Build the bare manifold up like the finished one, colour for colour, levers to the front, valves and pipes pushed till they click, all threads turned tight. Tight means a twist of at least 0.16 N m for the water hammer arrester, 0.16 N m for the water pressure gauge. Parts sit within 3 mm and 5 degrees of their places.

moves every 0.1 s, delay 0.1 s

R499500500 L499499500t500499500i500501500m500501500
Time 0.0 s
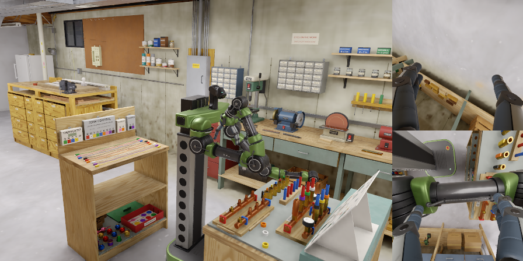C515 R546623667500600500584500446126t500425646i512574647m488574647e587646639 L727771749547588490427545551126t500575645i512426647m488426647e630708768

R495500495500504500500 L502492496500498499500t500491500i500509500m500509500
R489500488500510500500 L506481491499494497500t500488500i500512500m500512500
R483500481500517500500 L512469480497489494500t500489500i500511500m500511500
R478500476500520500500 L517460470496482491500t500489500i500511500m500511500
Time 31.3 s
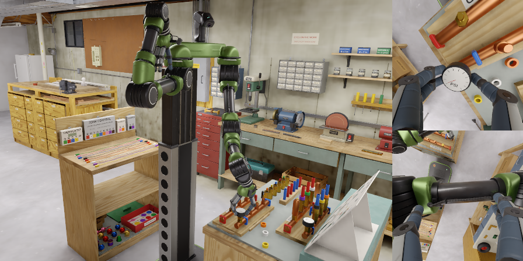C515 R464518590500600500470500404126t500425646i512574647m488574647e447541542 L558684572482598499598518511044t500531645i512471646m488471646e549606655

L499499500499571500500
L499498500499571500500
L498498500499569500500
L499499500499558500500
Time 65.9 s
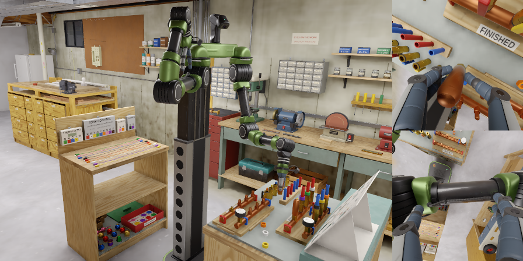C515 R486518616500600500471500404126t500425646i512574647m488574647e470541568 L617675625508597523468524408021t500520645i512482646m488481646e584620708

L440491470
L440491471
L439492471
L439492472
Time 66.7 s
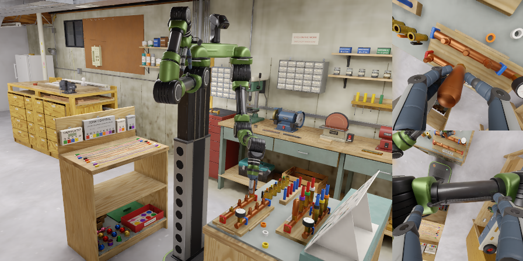C515 R486518616500600500471500404126t500425646i512574647m488574647e470541568 L574670605508597523468524408021t500520645i512482646m488481646e572616695

L441500475
L455512482
L471521489
L487521496
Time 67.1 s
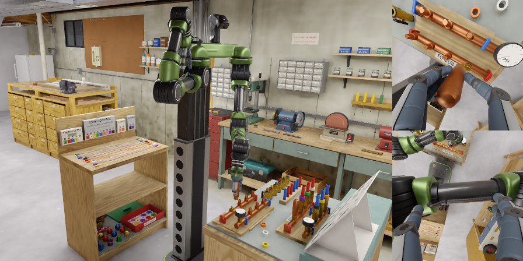C515 R486518616500600500471500404126t500425646i512574647m488574647e470541568 L553670597508597523468524409021t500520645i512482646m488481646e564610686

L496513500
L500506501
L500503502
L500503502
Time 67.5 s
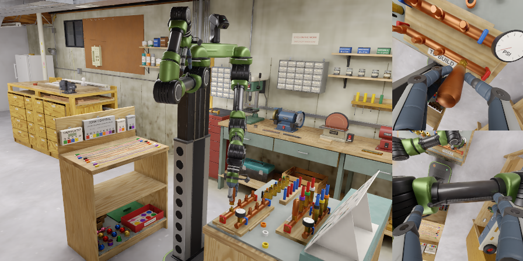C515 R486518616500600500471500404126t500425646i512574647m488574647e470541567 L550676595508597523468524408021t500520645i512482646m488481646e562608685

L500502501
L500502501
hold
hold
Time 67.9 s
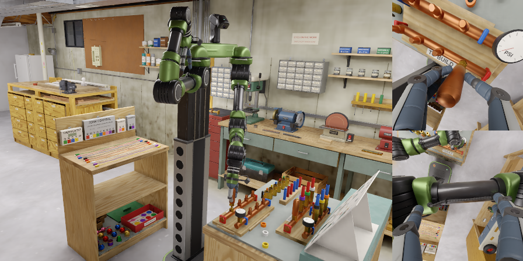C515 R486518616501600500471500404126t500425646i512574647m488574647e470541568 L550678595508597522468524408021t500520645i512482646m488481646e562608684

hold
hold
hold
L500500502499501501500
L500502503497501501500m500516494
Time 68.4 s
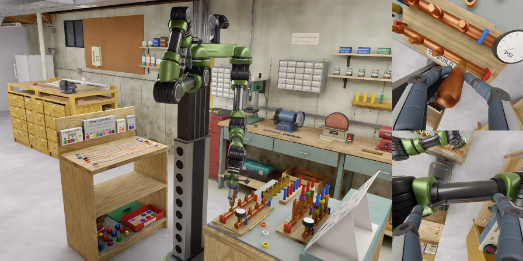C515 R486518616500600500471500404126t500425646i512574647m488574647e470541568 L550678595508597522468524408021t500520645i512482646m488481646e563608684

L501503503497501501500
L501504503
L501507502
L500510502
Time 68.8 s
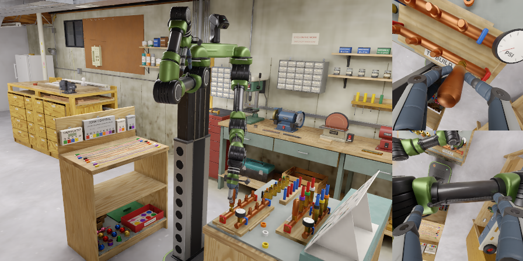C515 R486518616501600500471501404126t500425646i512574647m488574647e470541568 L550679595507598520466521408021t500520645i512482646m488481646e563609686

hold
L499503502
hold
hold
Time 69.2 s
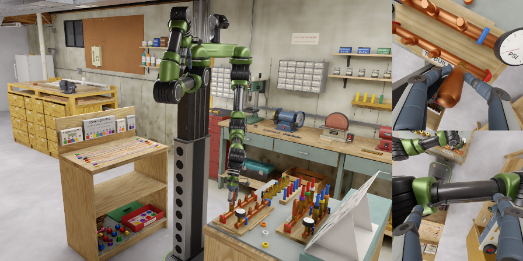C515 R486518616501600500471500404126t500425646i512574647m488574647e470541568 L550681595507598520466521408021t500520645i512482646m488481646e563609686

L499501502500514500500
L499501502500529500500
L498501503500547500500
L498501503500559500500
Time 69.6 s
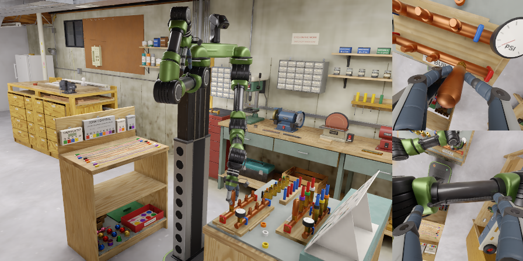C515 R486518616500600500471500404126t500425646i512574647m488574647e470541567 L550682595511598518449521417021t500520645i512483646m488481646e563609685

L498501504501567500500
L499501504501570500500
L499501505500571501500
L500501505500571501500
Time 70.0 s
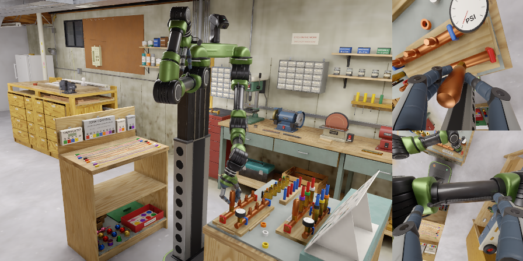C515 R486518616501600500471501404126t500425646i512574647m488574647e470541568 L549682596521598505405522477021t500520644i512483646m488481646e564606682

L500501505501571501500
L501500504501571500500
L501501504501571500500
L502501504501571500500
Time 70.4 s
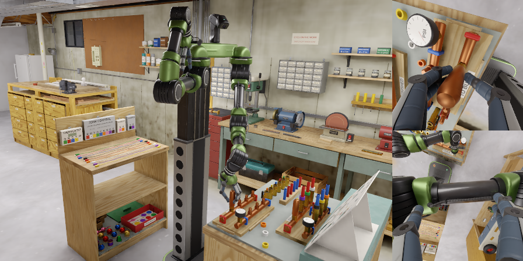C515 R486518616501600500471500404126t500425646i512574647m488574647e470541567 L549682596518598488420522556021t500520645i512483646m488481646e563602677

L503500504501570500500
L503500503501570500500
L503501502500570500500
L503500502500571499500
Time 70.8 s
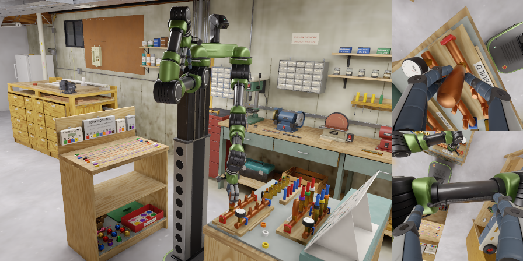C515 R486518616501600500471500404126t500425646i512574647m488574647e470541567 L549682597502598479488521597021t500520645i512483646m488481646e562598674

L503500501500571499500
L503500501500571499500
L503501500500571499500
L502501500500571499500
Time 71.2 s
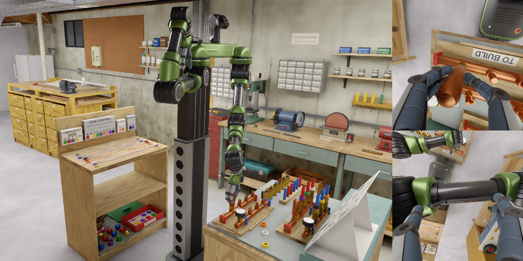C515 R486518616500600500471500404126t500425646i512574647m488574647e470541567 L550682597486598484564522574021t500520645i512483646m488481646e560599675

L502501499499571499500
L501500499499571499500
L501501499499571500500
L500501499499571499500
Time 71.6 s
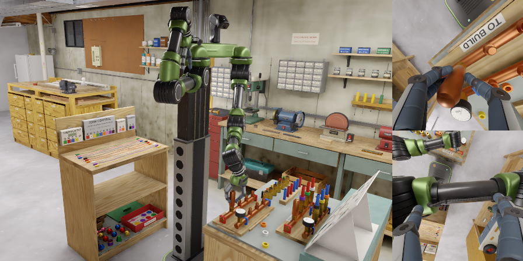C515 R486518616500600500471500404126t500425646i512574647m488574647e470541567 L550682596478598500598522501021t500520644i512483646m488481646e560603679

L499501499499571500500
L499501499499570500500
L498501499499570500500
L498501500499568500500
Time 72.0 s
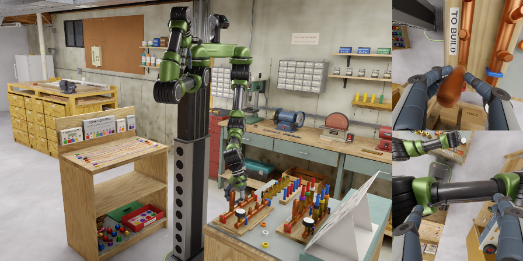C515 R486518616501600500471501404126t500425646i512574647m488574647e470541568 L550682596485598516566522428021t500520644i512483646m488481646e561607684

L498500500499558500500
L498500501499544500500
L499500501499526500500
hold
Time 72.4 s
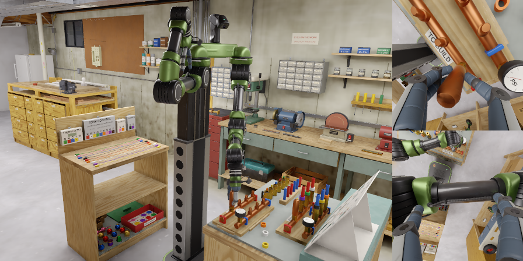C515 R486518616501600500471500404126t500425646i512574647m488574647e470541568 L550682595498598521508521403021t500520644i512483646m488481646e562609686

hold
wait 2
Lt500490497i500508498m500508498
L500500502500499500500t500501500i500501500m500501500
L500499501502492500500t500502500i500499500m500499500
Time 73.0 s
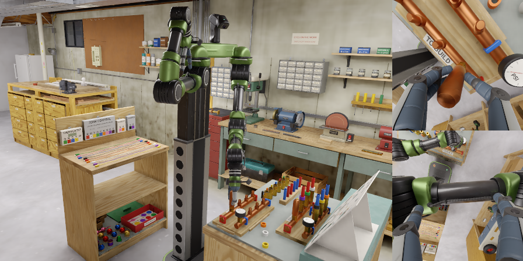C515 R486518616501600500471500404126t500425646i512574647m488574647e470541568 L550682595499598521502521402021t500520645i512482647m488480646e562609686

L500498501504482500500t500503500i500498500m500498500
L501498501504463501500t500503500i500496500m500496500
L501498502502445501500t500504500i500493500m500495500
L502499503500433500500t500504500i500493499m500496500
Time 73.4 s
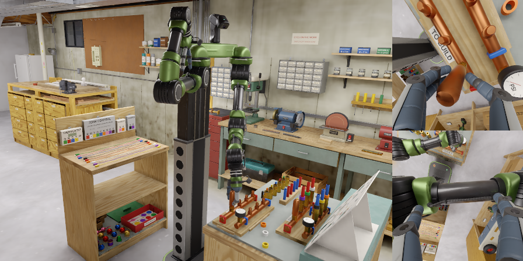C515 R486518616500600500471500404126t500425646i512574647m488574647e470541568 L550682595492597524529525408028t500524645i512479647m488477646e562607683

L502498503500429499500i500495500
L502498503500428499500t500501501i500498500
L501499504500428499500
L501499504500428499500
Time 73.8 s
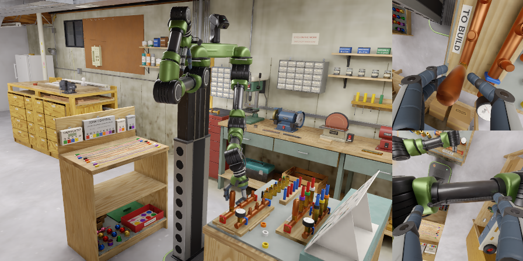C515 R486518616501600500471500404126t500425646i512574647m488574647e470541568 L550681596477597511588525461036t500527645i512474647m488474646e561606682

L500500504500429499500
L500498504500429500500
L499499505500429500500
L498499505500428500500
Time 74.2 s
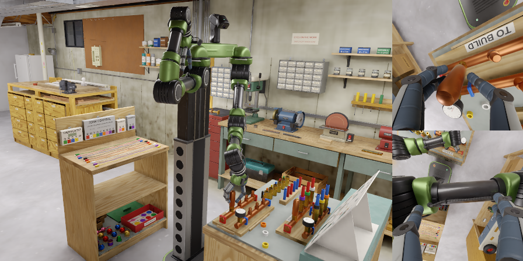C515 R486518616501600500471501404126t500425646i512574647m488574647e470541568 L550682596477597489588525541036t500527646i512474647m488474646e560603679

L497499504500428500500
L497499503500428500500
L498499502501428500500
L498499502501428500500
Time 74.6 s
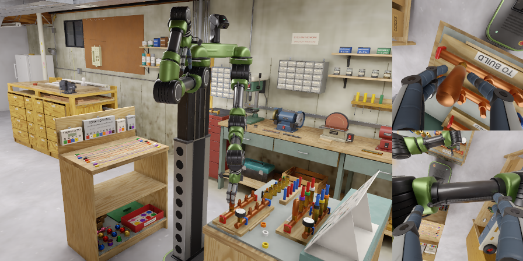C515 R486518616501600500471500404126t500425646i512574647m488574647e470541568 L550682597494597476525525593036t500527646i512474647m488474646e561602678

L498499501501429500500
L498499501500429500500
L498499500500428500500
L498499500500428500500
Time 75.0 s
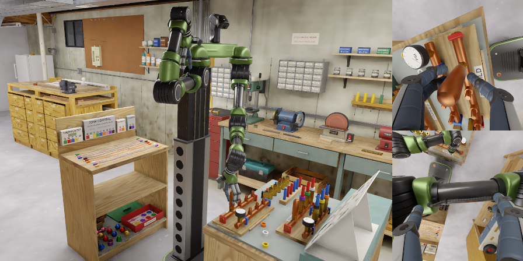C515 R486518616501600500471501404126t500425646i512574647m488574647e470541568 L549682596514597480445525580036t500527646i512474647m488474646e562602677

L498499499500428501500
L499499499499428501500
L499499500499428500500
L500499500499429500500
